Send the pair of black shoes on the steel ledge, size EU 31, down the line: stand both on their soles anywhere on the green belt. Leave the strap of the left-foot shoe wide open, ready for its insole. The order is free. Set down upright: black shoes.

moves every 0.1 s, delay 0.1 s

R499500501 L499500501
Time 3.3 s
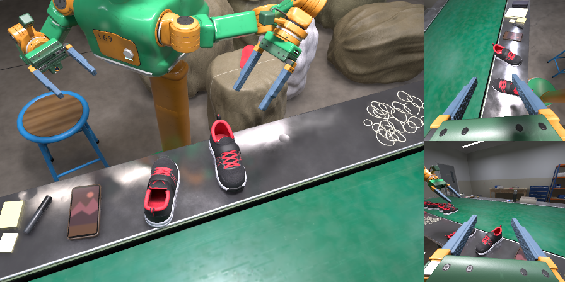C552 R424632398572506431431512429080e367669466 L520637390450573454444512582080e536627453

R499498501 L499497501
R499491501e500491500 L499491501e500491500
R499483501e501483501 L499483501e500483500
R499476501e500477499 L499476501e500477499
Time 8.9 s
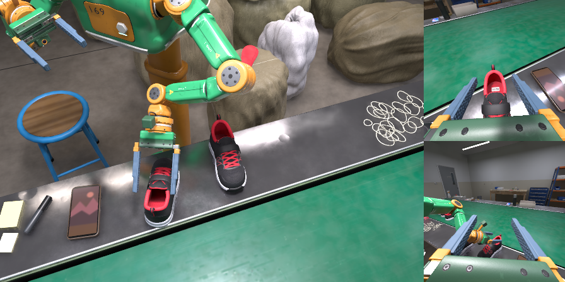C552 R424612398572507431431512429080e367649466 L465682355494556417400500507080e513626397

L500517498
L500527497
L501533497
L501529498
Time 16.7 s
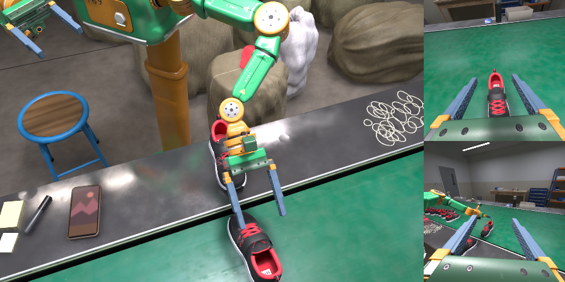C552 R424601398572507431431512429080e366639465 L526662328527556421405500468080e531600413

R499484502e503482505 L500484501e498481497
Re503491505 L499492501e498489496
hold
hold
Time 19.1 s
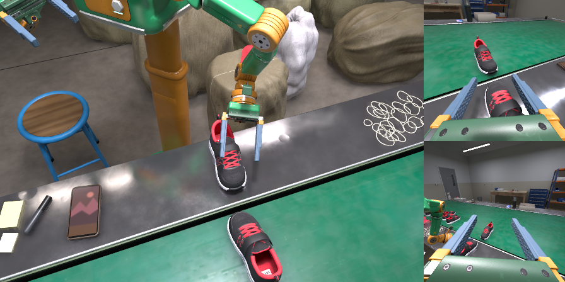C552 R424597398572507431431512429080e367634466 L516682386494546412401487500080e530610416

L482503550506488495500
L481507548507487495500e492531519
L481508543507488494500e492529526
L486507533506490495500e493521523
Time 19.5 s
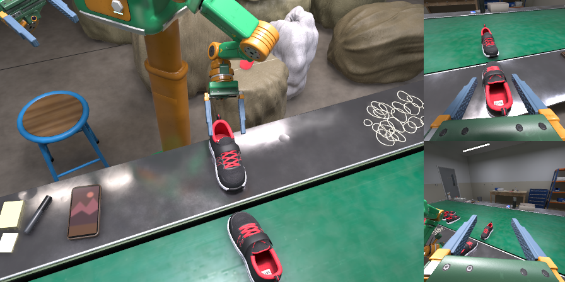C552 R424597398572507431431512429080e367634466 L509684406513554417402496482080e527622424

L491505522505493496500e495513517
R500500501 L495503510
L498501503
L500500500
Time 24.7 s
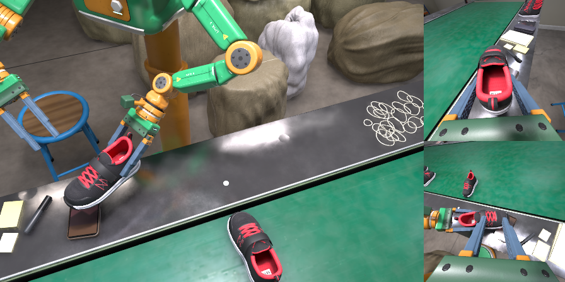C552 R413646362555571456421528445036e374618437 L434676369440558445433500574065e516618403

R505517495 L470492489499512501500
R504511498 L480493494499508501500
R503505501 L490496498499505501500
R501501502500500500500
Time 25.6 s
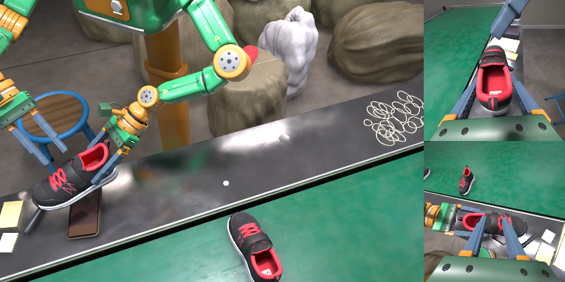C552 R415651360555572456421527445036e377619436 L425673366432557454443500582065e511617398

hold
hold
hold
R505506498
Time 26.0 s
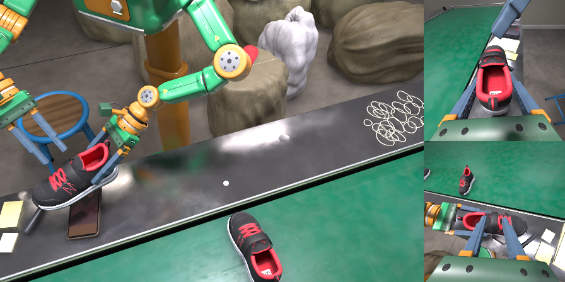C552 R415651360554572456421527446036e376619437 L425673366432557453443500582065e511617398

R510512493501500501500
R512516491
R512516491
R510514494500500500500
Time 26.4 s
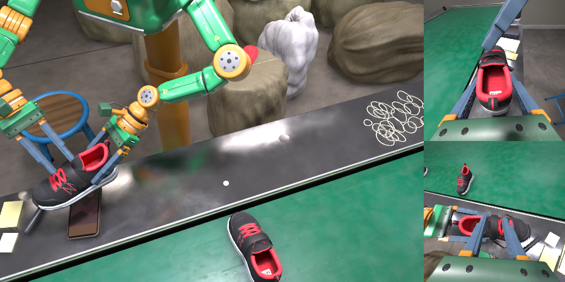C552 R420658356554572457421527446036e382618433 L425673365432557453443500582065e511617398

R507510497
R504505500
hold
hold
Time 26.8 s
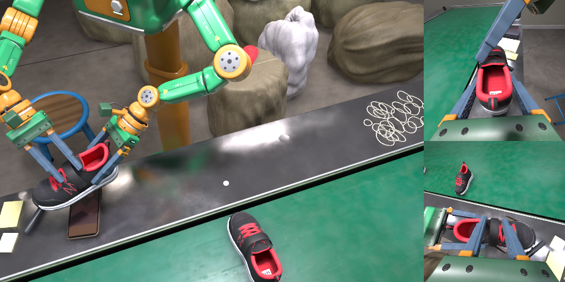C552 R422661355554573457421527446036e385618432 L425673366432557453443500582065e511617398

hold
R499500502500500500464
hold
R500499502
hold
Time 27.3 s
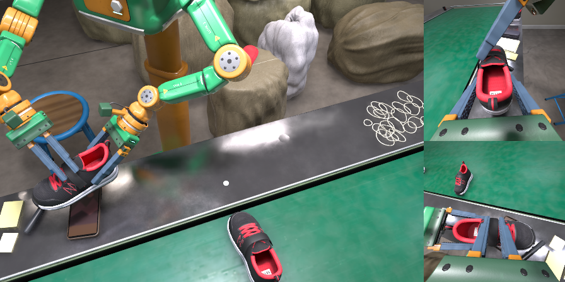C552 R421661355554573457420527446020e385617432 L425673366432557453443500582065e511617398

hold
hold
R498496504499501499500
R496493505498501498500
R494491507497501497500
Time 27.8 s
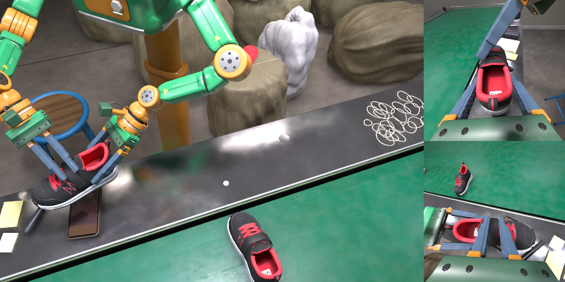C552 R421660355554572456420527446020e385618432 L425673366432556454444500583065e511617398

R492490509496501497500
R491491511496501497500
R491492511496501497500
R491493510496501497500
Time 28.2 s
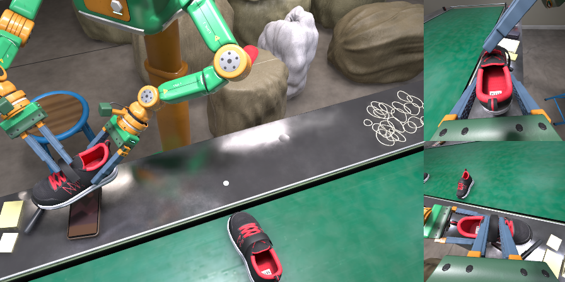C552 R417656358557566450421527446020e378624439 L425673366432557454444500583065e511617398

R492494510497501498500e494509511
R495496507498501499500
hold
hold
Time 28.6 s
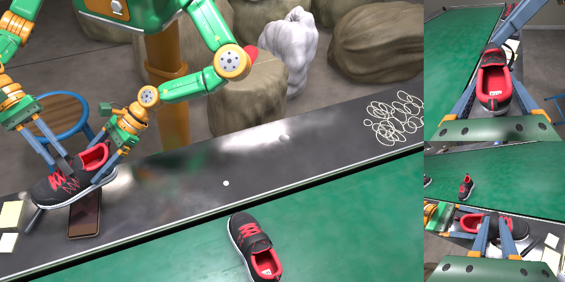C552 R416655361557562447421527446020e376627443 L425673366432557454444500583065e511617398

hold
R496498505499501499507
R493497510497501497500
R489498516495502496500
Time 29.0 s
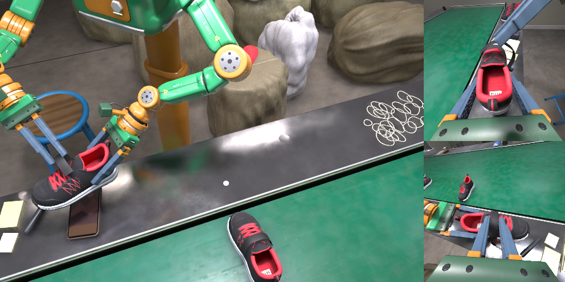C552 R414654362558560445421527446020e375628445 L425673365432557454444500583065e511617398

R487499520493503495500
R486503522492503495500
R487507523492502495500 L500499501499499501500
R490511522493502495500
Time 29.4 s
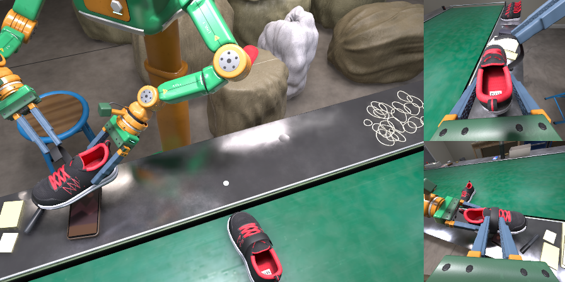C552 R409655371560548436421527445020e371634460 L425674366432557454444500583065e511617398

R492514521493503494500
R495517518493503494500
R497518516493502495500
R500517512495501496500
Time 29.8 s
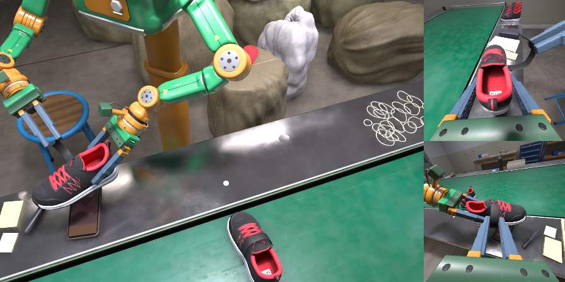C552 R406661378561536429420527446020e373639472 L425674366432557454444500583065e511617398

R501513508496501497500
R502508504
hold
hold
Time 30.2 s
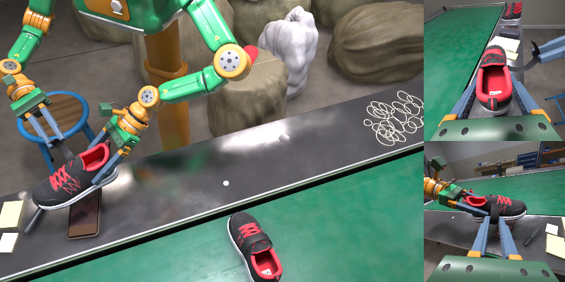C552 R406665380560531426420527446020e375641475 L425674366432557453443500582065e511617398

hold
R502500501500500500522
hold
hold
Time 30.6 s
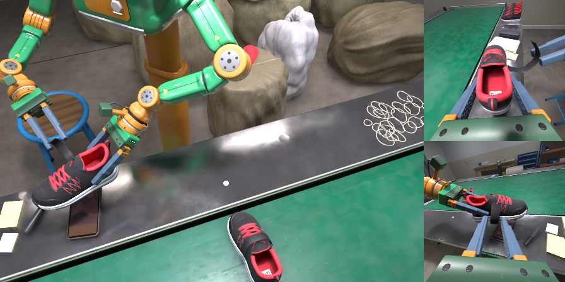C552 R406665380560531426420527446040e375641475 L425673366432557453443500582065e511617399

hold
L500499501
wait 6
R496497506
R490494513
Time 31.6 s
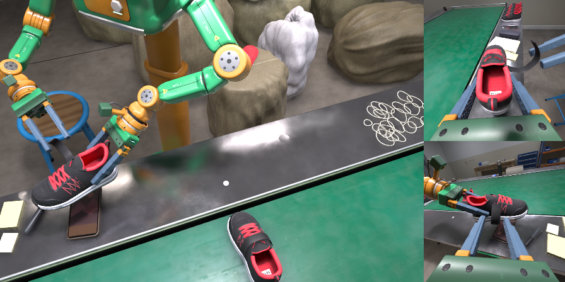C552 R406665380560531427420527446042e375641475 L425673365432557453443500582065e511617398

R483491522
R478487528 L501499502
R477484530 L509499501500497500500
R478483527 L519499498500493500500e509494503
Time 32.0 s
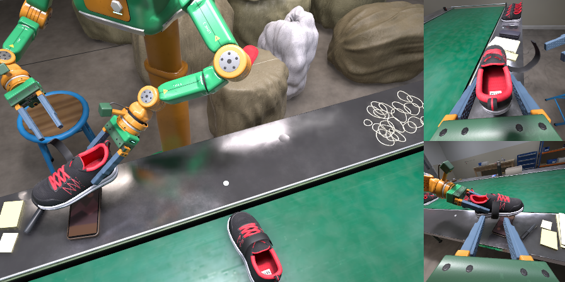C552 R398660389560532426420527446042e370637486 L425673366432557453443500582065e512617399

R484486521 L533499496500489500500e516492508
R489490514 L545499494500486500500
R496495507 L552499493500483501500
L556498493500481501500
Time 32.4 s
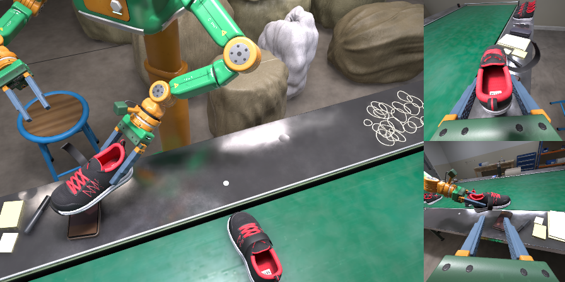C552 R392655397560532427420527446042e367633491 L440673363442557442429500571065e521613404

L557497494500481500500
L557497494500482500500
L557497495500482501500
L558496496499481500500
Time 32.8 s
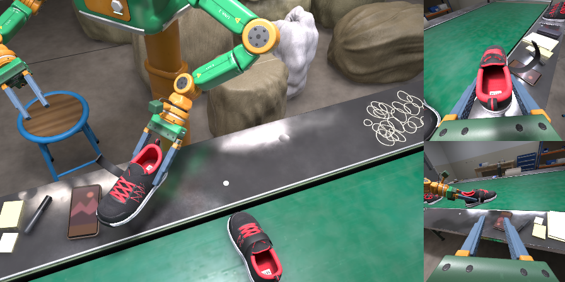C552 R392655397560531427420527446042e367634491 L464672360458557429413498549065e529604410

L558496497500481500500
L559497497500481500500
L559498496500480500500
L558498497500480500500
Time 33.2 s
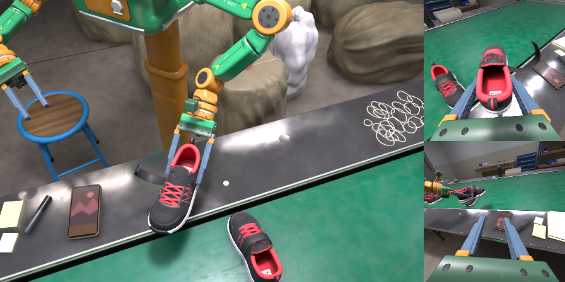C552 R392655397560531427420527446042e367634491 L489671358479557420403498524065e532595414

L558499497500481500500
L558501497499481500500
L559503497500480500500
L557505497500481500500
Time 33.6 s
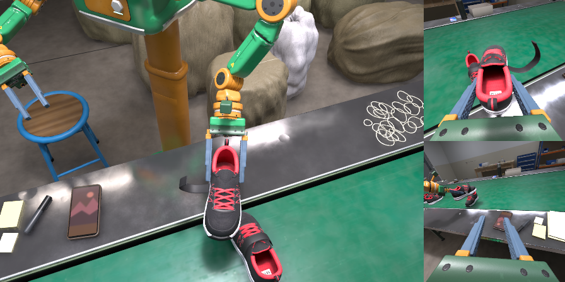C552 R392655397560531427420527446042e367634491 L513671356501557418400497497065e533591415

L557509497500481499500
L557512497500480499500
L554516496501480499500
L552519495501481498500
